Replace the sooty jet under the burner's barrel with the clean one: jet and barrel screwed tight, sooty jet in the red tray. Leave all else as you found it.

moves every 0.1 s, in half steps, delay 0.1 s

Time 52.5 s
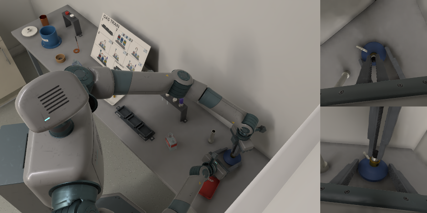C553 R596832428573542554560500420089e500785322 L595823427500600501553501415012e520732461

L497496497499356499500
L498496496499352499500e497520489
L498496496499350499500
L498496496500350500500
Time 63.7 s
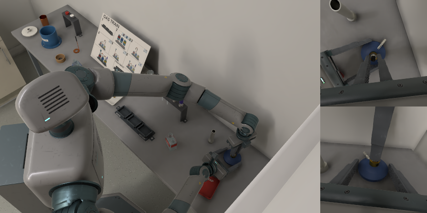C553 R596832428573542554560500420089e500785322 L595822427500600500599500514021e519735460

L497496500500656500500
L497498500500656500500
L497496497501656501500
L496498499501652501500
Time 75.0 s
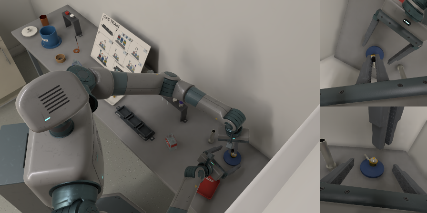C553 R583819418572543554560500420120e497788305 L581801413524597499413522545012e507745474

R386462412 L385518398528628490500
R381474410e421522400 L392546404531628493500
R380482409 L403572414531626493500
R383488412 L425598431529622492500
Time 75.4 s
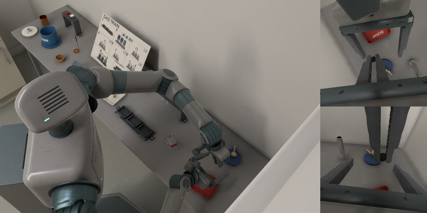C553 R567814405572543555560500420120e485792288 L566805399528596497458515589012e506746475

R392490417 L446610453528614490500
R409492433 L469602472522596491500
R433494449 L482580487517572491500
R459496471 L491550495510544495500
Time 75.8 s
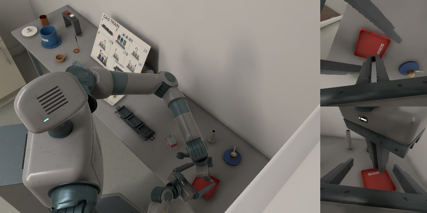C553 R549812392572542555560500420120e473792275 L558823391530595493522500598012e505748473

R478498485
hold
hold
L499498499500502500500
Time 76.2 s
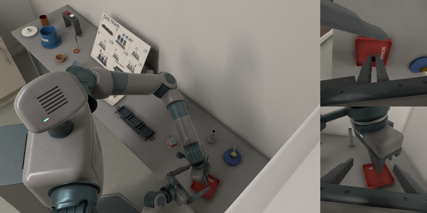C553 R547812390572542555560500420120e471792273 L557827391530595492531498595012e505749473

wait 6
R499498501
hold
hold
hold
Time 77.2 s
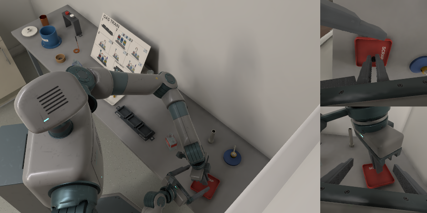C553 R547812390572542555560500420120e471792273 L557827391530595492532498595012e505749473

L499514501e501502496
L499528501e497508494
L499536501e495512493
L499532501
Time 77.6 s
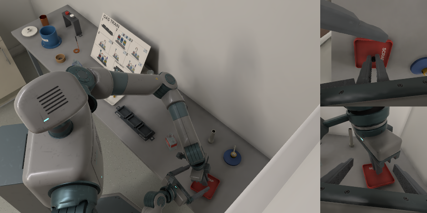C553 R547812390572542555560500420120e471792273 L557831391530595492532498595012e505750473

L499522501
hold
hold
hold
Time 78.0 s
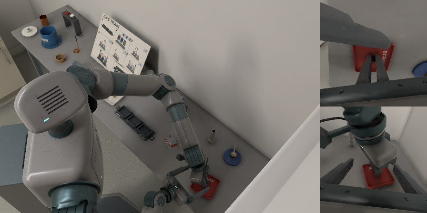C553 R547812390572542555560500420120e471792273 L557833391530595492532498595012e504751472

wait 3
L499498501
hold
hold
L499498501500500500512
hold
hold
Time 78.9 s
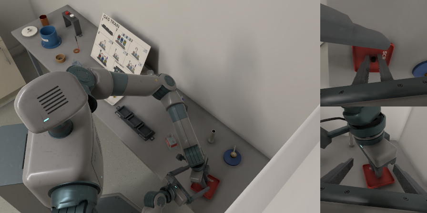C553 R547812390572542555560500420120e471792273 L557833391530595492532498595024e504751472

hold
L499486499499496499500
L499466499497490500500
L496434502496480502500
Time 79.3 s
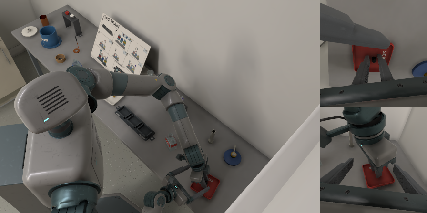C553 R547812390572542555560500420120e471792273 L558830391530595492529499596024e504750473

L495402506494470503500
L488380522494460503500
L479372543494454503500e507454536
L466382569496452504500
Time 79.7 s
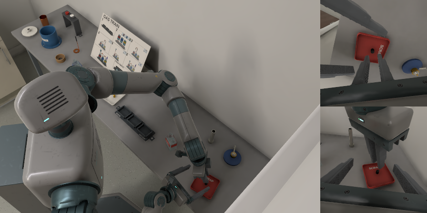C553 R547812390572542555560500420120e471792273 L556814394530595495511502599024e505746476

L453404598495450506500
R497498500 L444434620496450504503
L438462636496450504500
L434482640496450504500
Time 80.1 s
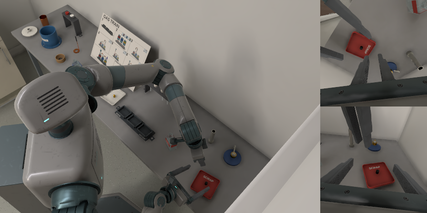C553 R547812390572542555560500420120e471792273 L549802411529596500483505598027e498741490

L434492643497448503500e405484598
L433496642496448502500e398478597
L433498642497450500500e392472594
L428498641497450500500e385470587
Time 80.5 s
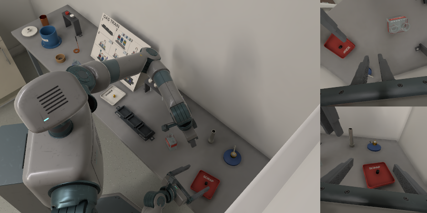C553 R547812390572542555560500420120e471793273 L538801434527596505456507589027e482738506

L424498636499450499500e382464582
L418496634497450497500
L412498628494450497500
L406498623493450496500
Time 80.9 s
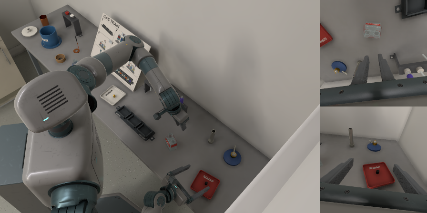C553 R547812390572542555560500420120e471792273 L526801457526596511433510573027e461731519

L401498618490450496500
L395496612490450496503
L389496607488452495500
L384496600487452496500
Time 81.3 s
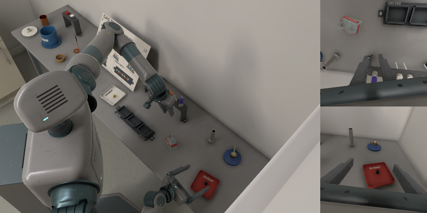C553 R547812390572542555560500420120e471792273 L507801478525596512414517548030e437719529

L378496595487452499500
L374496588486450503500
L369498581485450505500
L368498580485450508500
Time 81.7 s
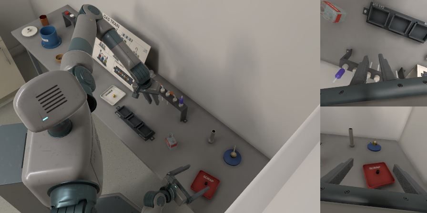C553 R547812390572542555560500420120e471792273 L487801492521597510404518521030e416698532

L365498580485450508500e406376482
L365496580486450509500
L363496578486450509500
L365498577486450509500
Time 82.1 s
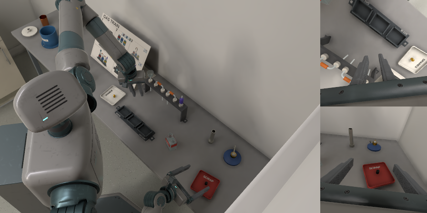C553 R547812390572542555560500420120e471792273 L465801505514599507401514492030e402679528

L366504578488450510500
L370520577489450512500
L377542572491448510500
L394570560492450512500
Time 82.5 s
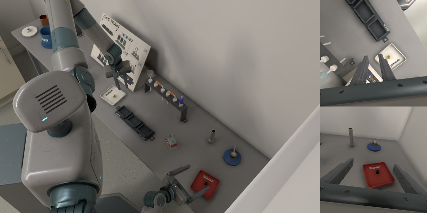C553 R547812390572542555560500420120e472792273 L445805518507600503407507464030e395667524

L417594546493452510500
L445600528493458510500
L468590514496466507500
L485564505499478507500
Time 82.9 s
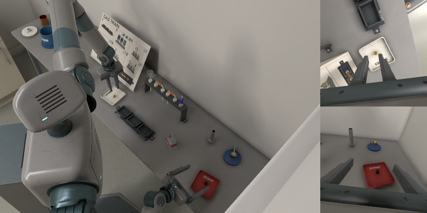C553 R547812391572542555560500420120e472792273 L436821523501600500418501443030e398676527

hold
hold
L497502497500498500500
hold
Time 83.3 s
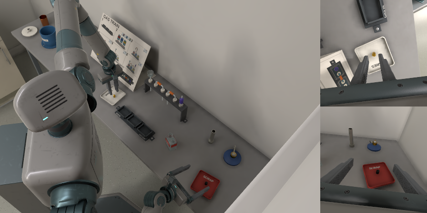C553 R547812390572542555560500420120e471792273 L436824523500600500420500441030e400680528

hold
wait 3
L498496496
hold
hold
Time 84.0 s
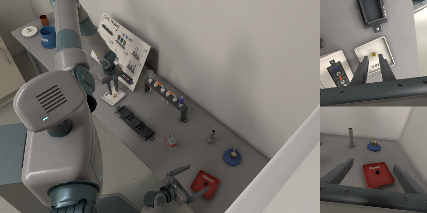C553 R547812390572542555560500420120e471792273 L436824523500600500420500440030e400680528

L500498497
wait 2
L500512494
L500526492500500500494
L500540492
L500544494
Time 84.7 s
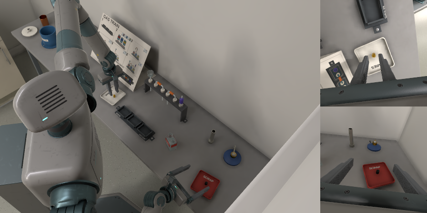C553 R547812390572542555560500420120e471792273 L436827522500600500420500440024e401683529

L498538496
L498528496
L498516496
hold
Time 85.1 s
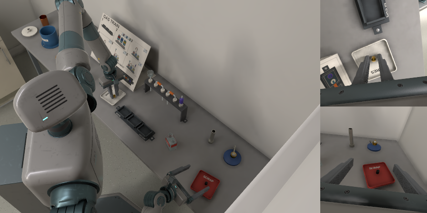C553 R547812390572542555560500420120e472792273 L436833522500600500420500440024e404687530

L499502499
hold
L499498499501500501476
hold
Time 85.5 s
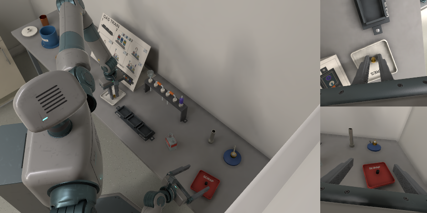C553 R547812390572542555560500420120e471792273 L436834522500600500420500440024e404688530

hold
hold
hold
hold
R515500511 L499476499
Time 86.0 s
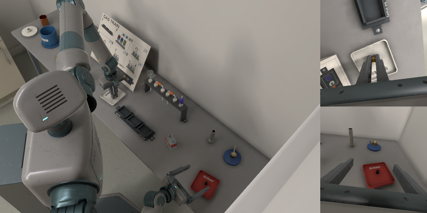C553 R547812390572542555560500420120e471792273 L436834522499600500420500440012e404688530

R535502527 L499452499501500499500
R564502548 L501418499501500496500
R586504565e567500578 L507392495503500494500
R605504577e578496593 L515370492504502490500
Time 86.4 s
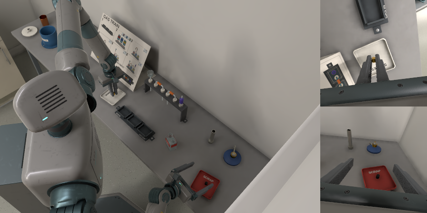C553 R557813399573542555560500420120e478792280 L437821522501600502420502440012e399679528

R614504583 L525360488504502490500
R614504583 L539358484505502488500
R607504579 L554362479504500490500
R589502565 L572372474504500490500
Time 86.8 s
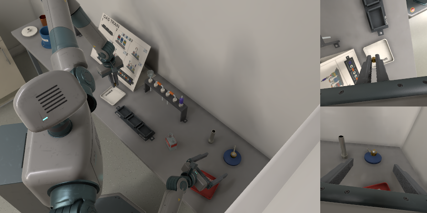C553 R574814411573542555560500420120e491790295 L442801520507600504420508441012e390663521

R566500549 L589384468504502490500
R539500528 L606402464507502490500
L619418459507502490500
R504498504 L628436455505500488500
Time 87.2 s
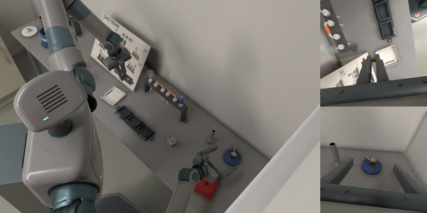C553 R582815417572542555560500420120e498788303 L458784515512599507420514442012e389659519

L637452454505500488500
L641468453505500488500
L644480453506502487500
L644488453506502487500
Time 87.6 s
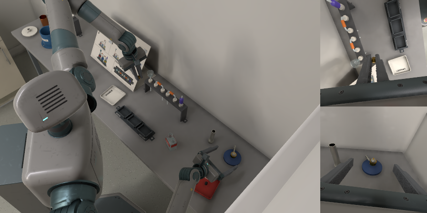C553 R583815418572542554560500420120e498787303 L484778507518598510420521443012e398672526

L644494453508502488500
L645496451507500490500
L644496450505500491500
L642496446
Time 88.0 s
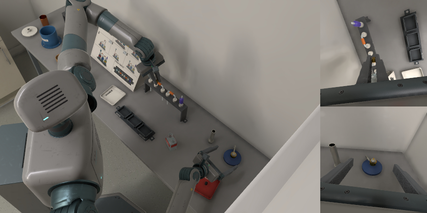C553 R583815417572542554560500420120e498788303 L504778501523597513421526444012e416695532

L639496443
L637496436
L634496430501502499500
L631498425
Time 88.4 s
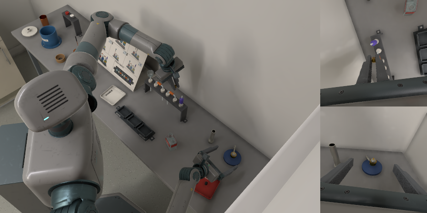C553 R583815417572542554560500420120e498788303 L527778492524596513421527444012e440716529

L627498418500502500500e659574442
L621498412499500504500
L618496407497500506500
L613496403496502507500
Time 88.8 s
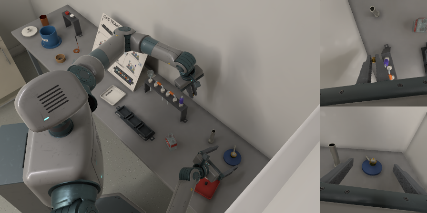C553 R583815417573542554560500420120e498787303 L548778479522597512421525444012e465727519

L609498396495502509500
L604498392495502509500
L601498389495502509500
L598500387495500509500
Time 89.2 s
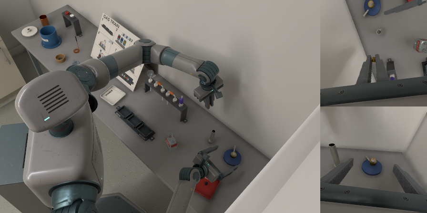C553 R583815417572542554560500420120e498788303 L567778460515598508419517445012e488731505

L597506385495500509500
L594518385496500507500
L591534388496502507500
L585556396496502507500
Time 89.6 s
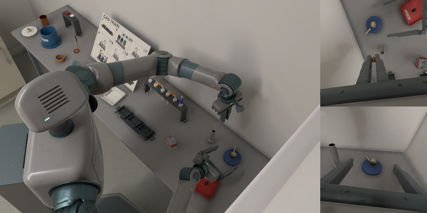C553 R583815417572542554560500420120e498788303 L581781444510599506418512444012e506732487

L577578407495502509500
L563600422495500509500
R499498499 L550616437495500509500
L533626455495500506500
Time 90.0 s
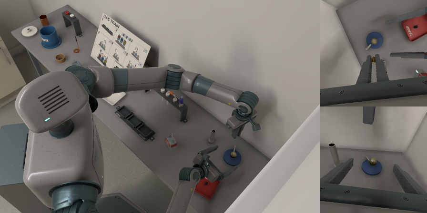C553 R583815417572542554560500420120e498788303 L593795430504600503417505444012e515735469

L519626471495502506500
L508608485496502504500
L503584494497500503500
L499550499
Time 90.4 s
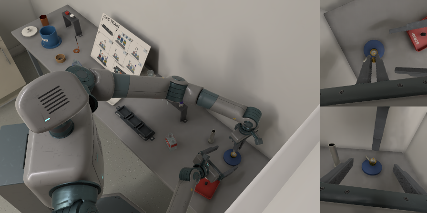C553 R583815417572542555560500420120e498788303 L596815426500600500417500445012e517741459

hold
L497508500
hold
hold
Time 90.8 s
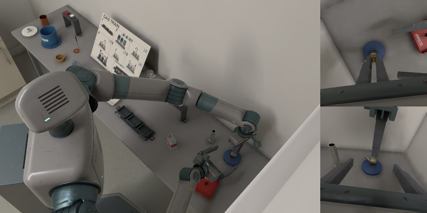C553 R583815417572542555560500420120e498788303 L596817426500600500417500445012e516742458

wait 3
L497496500
hold
hold
R509512508500500500497
R522528517500500500493
R537546531
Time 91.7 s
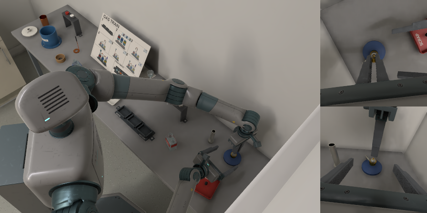C553 R584817418572542555560500420113e498787305 L595817427500600500417500445012e516742458

R547560540
R550566543
R547564540
R538552529
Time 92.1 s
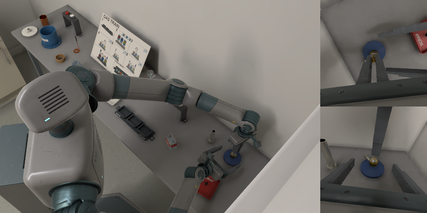C553 R591826424572542555560500420113e500786316 L596817427500600500417500445012e516742458

R526538521
R515522511
R504510504
hold
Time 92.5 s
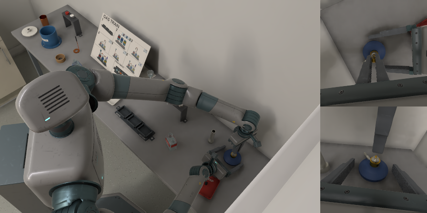C553 R596832428572542555560500420113e501785322 L596817427500600500417500445012e516742458

hold
hold
R499498499500500500460
R499498499500500500460
R499496499500500500460
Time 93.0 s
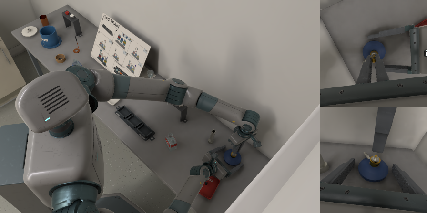C553 R596832428572542555560500420090e501785322 L596817427500600500417500445012e516742458

R499496499500502500490
R499496499500502500490
R499496499500500500490
hold
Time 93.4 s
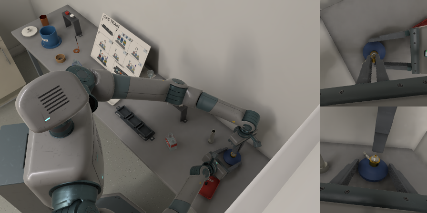C553 R596832428573542554560500420089e501785322 L596817427500600500417500445012e516742458

hold
hold
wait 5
R497494497
hold
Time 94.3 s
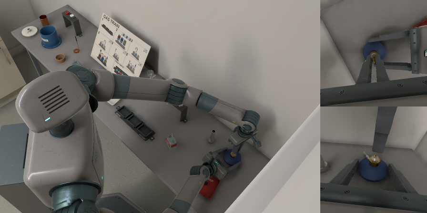C553 R596832428572543554560500420089e501785322 L596817427500600500417500445012e516742458

hold
hold
R499496499 L494508497500508500500
L494520497500514500500
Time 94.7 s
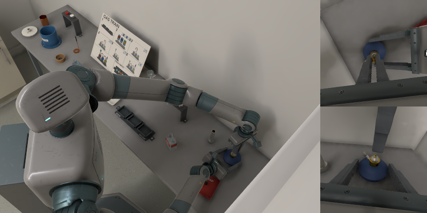C553 R596832428572543554560500420089e501785322 L595818427500600500416500446012e516742459

L494528497500518500500
L496526496500526500500
L497518497500560500500
L497508497500598500500
